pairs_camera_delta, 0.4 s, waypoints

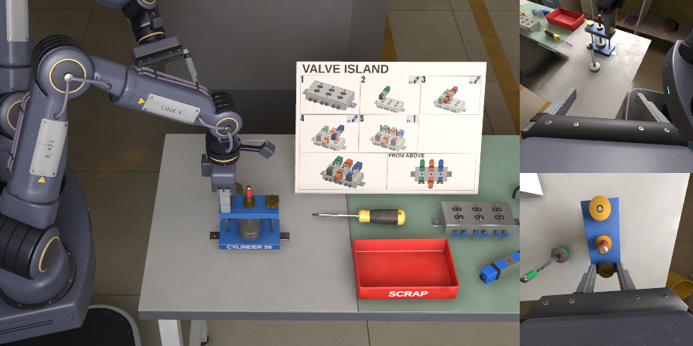R -71 55 1593, 0 74 68, -1 68 -74, 37. L -204 -187 1762, 35 94 -5, -91 33 -26, 110. Base. Camera 2037, 0 -73 -68

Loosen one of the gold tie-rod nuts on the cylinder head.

R: position x=+0 y=-1 z=+0 rotation rx=+0.2 ry=+41.2 rz=+38.2 | L: position x=+0 y=-1 z=+0 rotation rx=+0.0 ry=+0.1 rz=-0.1 | base forward=+0 left=+0 turn_left=+0.0
